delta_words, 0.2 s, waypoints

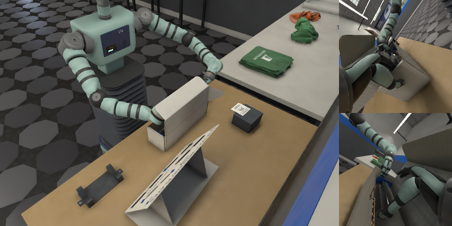R 70 798 872, 41 77 50, 72 -60 34, 81, tips 13 -18 99, 18 97 99, 3 98 101. L 153 813 979, -16 94 -32, 65 34 68, 26, tips 13 -20 104, 17 -59 106, 4 -58 105. Base. Camera 1705, -1 69 72, 100 1 0

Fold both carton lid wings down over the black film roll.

R up 2 near 3 tipright 1t499500500m500500500 L right 1 up 5 open 2t500502500i501498500m500497500
